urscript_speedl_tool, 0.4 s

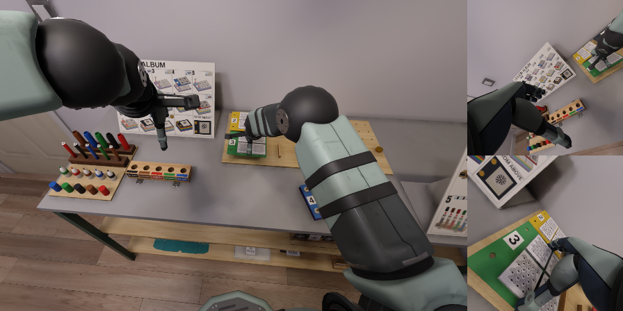R 61 600 557, 0 100 0, 8 0 100, 81, tips 14 -20 98, 17 95 101, 3 97 101, -13 110 92. L -147 304 322, 0 100 0, 21 0 -98, 81, tips 13 10 103, 18 -89 104, 3 -89 105, -11 -90 102. Base. Camera 1457, 0 77 63, 100 0 0

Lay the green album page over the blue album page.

speedl(in_tool([-0.166, -0.101, -0.036, 0.01, 0.00, -0.16]), a=5) # right
rq_move(0) # right
set_thumb([0.000, 0.000, 0.000]) # right
set_index([0.000, 0.000, 0.000]) # right
set_middle([0.000, 0.000, 0.000]) # right
set_ring([0.000, 0.000, 0.000]) # right
speedl(in_tool([0.000, 0.000, 0.000, 0.00, 0.00, 0.00]), a=5) # left
rq_move(0) # left
set_thumb([0.000, 0.000, 0.000]) # left
set_index([0.000, 0.000, 0.000]) # left
set_middle([0.000, 0.000, 0.000]) # left
set_ring([0.000, 0.000, 0.000]) # left
set_base([0.000, 0.000, 0.000])
